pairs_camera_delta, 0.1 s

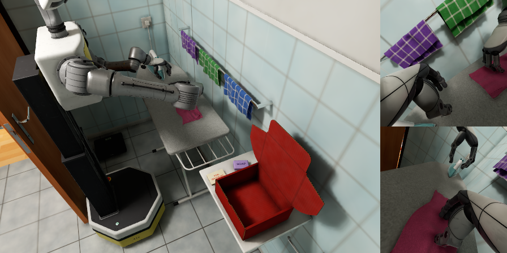R -23 -136 1514, 3 66 75, -39 -69 62, 40, tips 13 14 134, 25 69 135, 7 72 135, -11 69 131. L -167 -334 1571, 24 63 74, -89 45 -9, 43, tips 14 -21 134, 25 -81 135, 7 -80 135, -11 -81 131. Base. Camera 999, -6 -71 -70

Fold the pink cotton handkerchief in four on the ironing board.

R: position x=-1 y=+1 z=+5 rotation rx=+0.6 ry=-0.4 rz=+0.2 grip=-28 thumb thumb_x=+3 thumb_y=+25 thumb_z=-4 index index_x=-1 index_y=-9 index_z=-3 middle middle_x=-1 middle_y=-4 middle_z=-2 ring ring_x=+0 ring_y=-2 ring_z=+0 | L: position x=+0 y=+0 z=+1 grip=+1 thumb thumb_x=+0 thumb_y=+0 thumb_z=+0 index index_x=+0 index_y=+1 index_z=+0 middle middle_x=+0 middle_y=+0 middle_z=+0 ring ring_x=+0 ring_y=+0 ring_z=+0 | base forward=+0 left=+0 turn_left=+0.0
